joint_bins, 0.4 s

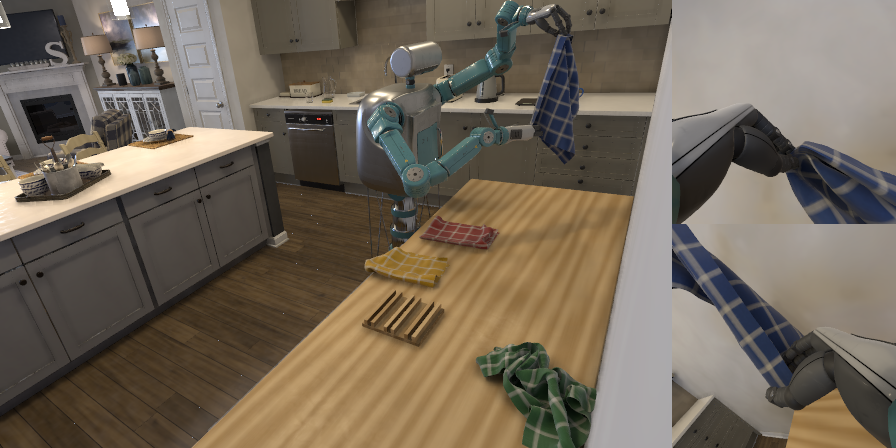R joints 52 34 -46 112 50 -33 95, 523 7 1184, 1 99 -15, 100 -1 0, 29, tips 15 25 124, 21 69 125, 4 68 125. L joints 120 18 -61 79 47 -75 29, 597 57 1501, 72 1 -69, -64 39 -66, 0, tips 15 -35 125, 21 -48 125, 4 -50 126. Torso joints 355. Base. Camera 883 -1659 1616, -56 71 -43, 81 57 -11

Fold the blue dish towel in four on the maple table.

128 128 128 128 128 128 128 45 128 132 128 128 124 128 128 123 128 128 128 128 128 128 128 128 0 128 128 128 128 128 128 128 128 128 128 128 128 128
